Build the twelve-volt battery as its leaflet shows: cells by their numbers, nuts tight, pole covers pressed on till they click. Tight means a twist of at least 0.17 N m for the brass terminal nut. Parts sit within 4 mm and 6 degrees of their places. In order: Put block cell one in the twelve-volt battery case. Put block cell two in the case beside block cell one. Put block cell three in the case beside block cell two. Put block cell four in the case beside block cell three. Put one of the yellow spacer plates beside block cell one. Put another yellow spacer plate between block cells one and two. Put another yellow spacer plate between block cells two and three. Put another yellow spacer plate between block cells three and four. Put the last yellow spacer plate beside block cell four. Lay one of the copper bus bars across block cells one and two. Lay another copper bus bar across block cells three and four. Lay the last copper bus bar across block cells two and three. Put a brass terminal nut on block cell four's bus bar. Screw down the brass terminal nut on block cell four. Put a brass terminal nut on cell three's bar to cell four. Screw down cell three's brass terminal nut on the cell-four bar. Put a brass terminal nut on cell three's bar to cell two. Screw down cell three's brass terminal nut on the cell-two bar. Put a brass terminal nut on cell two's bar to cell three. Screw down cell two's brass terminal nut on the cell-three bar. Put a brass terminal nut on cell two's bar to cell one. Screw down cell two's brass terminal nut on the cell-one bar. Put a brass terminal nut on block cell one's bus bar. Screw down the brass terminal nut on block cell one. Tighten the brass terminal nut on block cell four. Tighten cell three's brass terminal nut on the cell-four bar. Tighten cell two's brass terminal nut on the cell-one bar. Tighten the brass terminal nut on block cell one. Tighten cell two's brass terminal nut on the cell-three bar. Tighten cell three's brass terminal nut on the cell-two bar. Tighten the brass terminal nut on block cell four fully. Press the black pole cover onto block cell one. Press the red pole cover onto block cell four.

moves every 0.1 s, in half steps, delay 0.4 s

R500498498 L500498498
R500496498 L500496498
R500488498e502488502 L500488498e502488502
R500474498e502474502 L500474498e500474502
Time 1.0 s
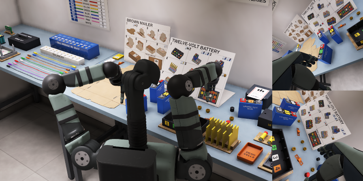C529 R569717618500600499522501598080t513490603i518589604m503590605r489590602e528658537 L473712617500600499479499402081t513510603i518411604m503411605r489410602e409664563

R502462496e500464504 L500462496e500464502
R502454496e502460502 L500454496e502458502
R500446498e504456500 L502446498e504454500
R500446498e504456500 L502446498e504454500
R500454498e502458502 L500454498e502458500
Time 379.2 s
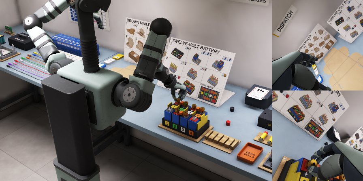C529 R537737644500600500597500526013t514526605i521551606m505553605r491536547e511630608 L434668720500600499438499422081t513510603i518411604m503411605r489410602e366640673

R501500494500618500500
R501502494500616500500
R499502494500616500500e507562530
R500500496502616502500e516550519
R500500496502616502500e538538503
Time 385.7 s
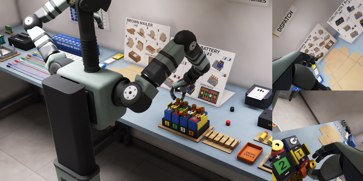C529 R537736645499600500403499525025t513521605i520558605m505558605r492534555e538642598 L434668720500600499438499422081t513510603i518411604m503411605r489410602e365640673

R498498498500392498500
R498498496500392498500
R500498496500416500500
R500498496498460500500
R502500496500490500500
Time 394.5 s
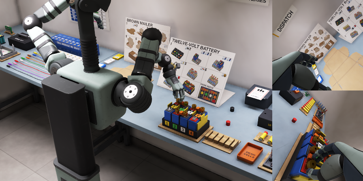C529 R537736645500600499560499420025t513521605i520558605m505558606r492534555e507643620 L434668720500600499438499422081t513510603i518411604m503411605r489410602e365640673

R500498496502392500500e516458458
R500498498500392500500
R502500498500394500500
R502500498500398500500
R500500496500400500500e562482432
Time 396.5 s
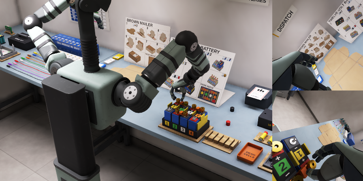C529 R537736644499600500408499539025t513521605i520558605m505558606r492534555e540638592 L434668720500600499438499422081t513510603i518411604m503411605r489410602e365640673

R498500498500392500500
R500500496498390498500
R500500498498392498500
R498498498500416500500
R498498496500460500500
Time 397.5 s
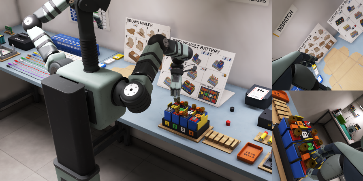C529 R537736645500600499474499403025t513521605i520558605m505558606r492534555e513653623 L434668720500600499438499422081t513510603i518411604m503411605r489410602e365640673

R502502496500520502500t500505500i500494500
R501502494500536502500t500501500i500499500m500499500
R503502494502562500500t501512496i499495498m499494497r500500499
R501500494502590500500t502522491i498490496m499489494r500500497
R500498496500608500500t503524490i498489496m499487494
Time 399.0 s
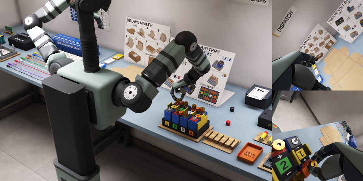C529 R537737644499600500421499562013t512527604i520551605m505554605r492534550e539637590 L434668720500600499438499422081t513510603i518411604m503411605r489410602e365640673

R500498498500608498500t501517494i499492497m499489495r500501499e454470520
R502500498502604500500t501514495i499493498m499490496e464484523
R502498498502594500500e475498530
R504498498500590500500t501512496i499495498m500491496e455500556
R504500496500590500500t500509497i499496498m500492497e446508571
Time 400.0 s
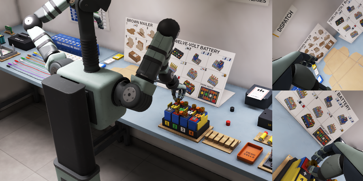C529 R537737645499600500584501554014t513527604i520552605m505554605r492536547e520628600 L434668720500600499438499422081t513510603i518411604m503411605r489410602e365640673

R503496494500616500500
R503496494500616500500t500519493i499493498m500490496
R501498494500616500500t501521492i498492497m500489495
R499498492500616500500t502523491i498492497m500488495e495560537
R499498492500614500500t502522491e493556531
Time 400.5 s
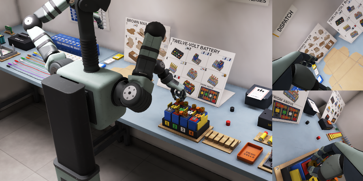C529 R537737645500600499589500454013t513526604i520551604m505553605r492536547e510638616 L434668720500600499438499422081t513510603i518411604m503411605r489410602e365640673

R499498494500614500500t502521492m499489496e506550522
R500496496500614502500t502520493i499493498e531540505
R499498494502616502500t501514496i500496499m499491497e563528486
R499498494500598502500t501511497i500497499m500492497e572516473
R500496496500554502500t501510497m500493497
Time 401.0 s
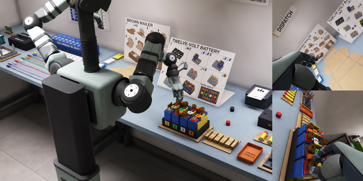C529 R538737645500600499512499401013t512526604i519550604m506553605r492536547e510650623 L434668720500600499438499422081t513510603i518411604m503411605r489410602e365640673

R500496496500516500500t501509497i499498499
hold
Rt502508497
Rt501505499i500498500m500496499
R500496496500496500500t500501500i500499500m500499500
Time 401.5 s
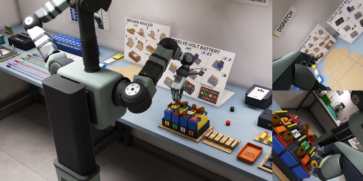C529 R538737645499600499439499421014t511526604i520551605m506555606r492536547e523656619 L434668720500600499438499422081t513510603i518411604m503411605r489410602e365640673

R500494496500492500500t499500500i501500500m500501500
R498496496502484500500t499499500i500501500
R498498498502474500500m500501500
R498500498500458500500t500499500i500502500m500501500
R500500496500448500500t500496500i500504500m500504500
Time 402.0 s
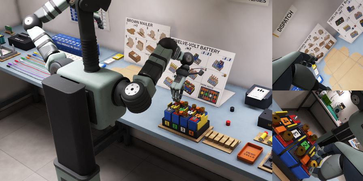C529 R538736645499600499441498419016t512525604i520552605m506555606r492536547e522655620 L434668720500600499438499422081t513510603i518411604m503411605r489410602e365640673

R500500496500444500500t500496500
R500500496500442500500
R500498496500442498500m500500499r500499503
R500498496500442498500t501499500i500501500r500499504
R500500496500444500500i500501500r500500505
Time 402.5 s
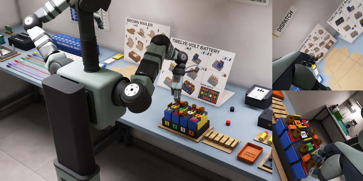C529 R538736645499600499476499403022t512522604i520556605m506559606r492536547e513652623 L434668720500600499438499422081t513510603i518411604m503411605r489410602e365640673

R500500498500444500500r500499505e477482494
R500498498500442500500i500501500r500499504e489484493
R500498496500444500500r500499503e501482488
R500500496500444500500e513484487
R500500496500436500500e518480482
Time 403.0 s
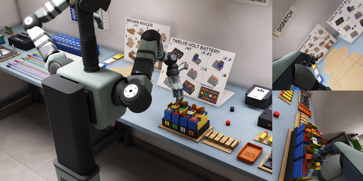C529 R537736645500600499530499405025t512520604i520557605m506559605r492535552e505646622 L434668720500600499438499422081t513510603i518411604m503411605r489410602e365640673

R500498496500416500500e516466472
R500498498502398500500
R500498498502392500500
R500498496500394500500
R500498496500392500500
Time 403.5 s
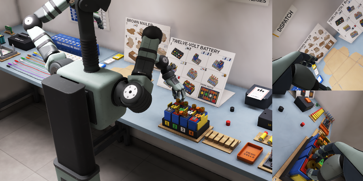C529 R537736644500600499580499440025t512520604i520558605m506559605r492534555e508639617 L434668720500600499438499422081t513510603i518411604m503411605r489410602e365640673

R500500498502394500500
R500500498502396500500
R502500498500400500500e566482434
R502498498500406500500e549486441
R500498498502408500500e538492452
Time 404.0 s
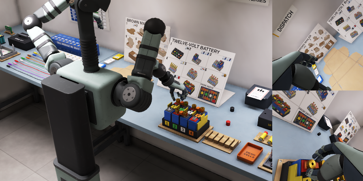C529 R537736644500600499594501535025t512520604i520558605m506559605r492534555e512628605 L434668720500600499438499422081t513510603i518411604m503411605r489410602e365640673

R500498498502406500500e552506451
R500498498502404500500
R502498498500402500500
R504500498500396500500
R502498498500390500500
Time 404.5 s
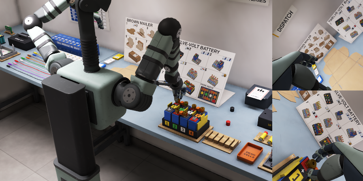C529 R536737644499600500532501595025t512520604i520558605m506559605r492534555e526625590 L434668720500600499438499422081t513510603i518411604m503411605r489410602e365640673

R500498498502390500500
R498500498500392500500
R500500496500390498500
R500498496500390500500
R500500496500392500500
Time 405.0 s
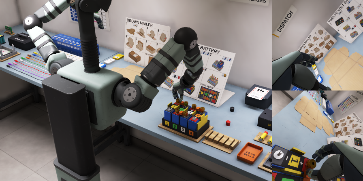C529 R537736644499600500440499580025t512520604i520558605m506559605r492534555e539634586 L434668720500600499438499422081t513510603i518411604m503411605r489410602e365640673

R500500496498392500500
R498498498498392500500
R498498498500392500500
R500500498500392498500
R500500496500392498500
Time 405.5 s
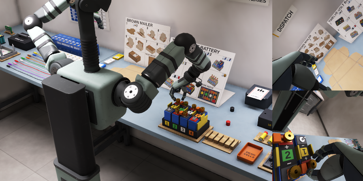C529 R538736644499600500400499491025t512520604i520558605m506559605r492534555e538646601 L434668720500600499438499422081t513510603i518411604m503411605r489410602e365640673

R498500496500392498500
R498498498500412500500
R500496498498454500500
R502500496
hold
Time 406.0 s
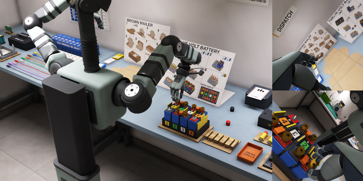C529 R538736644500600499455499411025t512520604i520558605m506559605r492534555e521652619 L434668720500600499438499422081t513510603i518411604m503411605r489410602e365640673

hold
hold
hold
hold
R500502496
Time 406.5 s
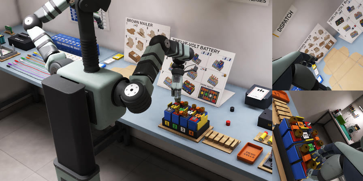C529 R538736645500600498474498404025t512520604i520558605m506559605r492534555e515654623 L434668720500600499438499422081t513510603i518411604m503411605r489410602e365640673

hold
hold
hold
R500500496502504500500t500501500i500499500m500499500
R498500496502512500500t500504500i500496500m500496500
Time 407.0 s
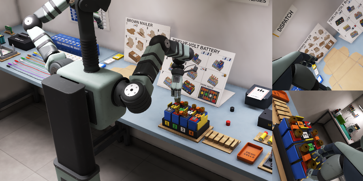C529 R538736645500600498473498404025t512520604i520558605m506559605r492534555e515654623 L434668720500600499438499422081t513510603i518411604m503411605r489410602e365640673

R500500496500528500500
R500500496500546500500t500504500i500496500m500496500
R502500496502574502500t500504500i500496500m500496500
R502498496502600502500t500499500i499500500m499500500
R502498496500610500500t501510497i499495499m499495498r500500499
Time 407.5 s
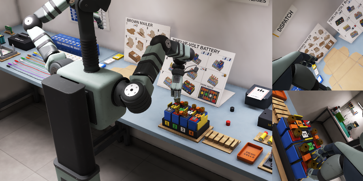C529 R537737645500600499467499406021t512522604i520556605m506557605r492534555e516654622 L434668720500600499438499422081t513510603i518411604m503411605r489410602e365640673

R500498496500614500500t503521492i498490497m499488495r500500497
R498498496500614500500t504528487i498486494m499485493
R496498498502612502500t502523490i498488495m500486494
R498498500502612500500t501517494i498491497m500488496r500500498
R498496500502612500500t501517494m500488495r500500498
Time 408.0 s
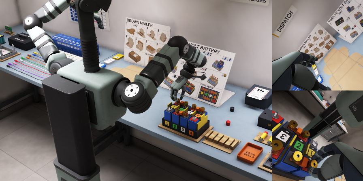C529 R538737644499600499405499469013t513527603i520552605m505555605r492534554e535649606 L434668720500600499438499422081t513510603i518411604m503411605r489410602e365640673

R500498500502612500500t501519492i498491497m499487494r500500498
R500498500500612500500t501518493i498491497m500487494r500500498
R500498500500614500500t500513496i499494498m501490496r500500498
R502498500502614500500m501489496r500501498
R502498500502610500500t500514495i499493498r500501498
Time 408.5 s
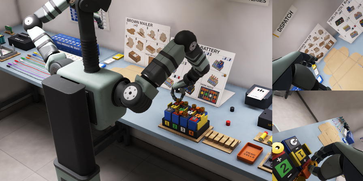C529 R537737644499600500426499567011t513528603i520550605m504554605r492534551e539636590 L434668720500600499438499422081t513510603i518411604m503411605r489410602e365640673

R504500498500608500500m499489496e456474522
R504500498500602500500t500513496i498494498m499490496r500501499e468488525
R504498496500596498500t500512496e477502534
R506500495500594498500t500511497e480516548
R506500495500594500500e479528560
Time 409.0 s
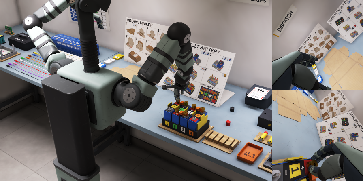C529 R536737645498600500520500598012t513528604i521551605m506555606r492535548e530626588 L434668720500600499438499422081t513510603i518411604m503411605r489410602e365640673

R504498496500598500500t500511497e460526572
R503498494498604500500i499494498
R503500494498610500500m500492497
R501500494498616500500t499511496i499495498
R501500492500616500500t499510497i499496499m500494498
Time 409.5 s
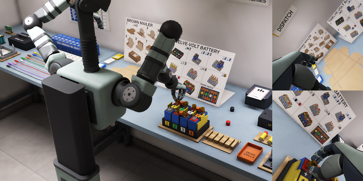C529 R537737645499600500588500547013t513527604i520551605m505554606r492536547e523630601 L434668720500600499438499422081t513510603i518411604m503411605r489410602e365640673

R501500492500616500500i499497499
R499502492498616502500e482558548
R497502494498616504500e476556544
R497502494500616502500i499499500m499496498e479556538
R498502496500614502500e491554529
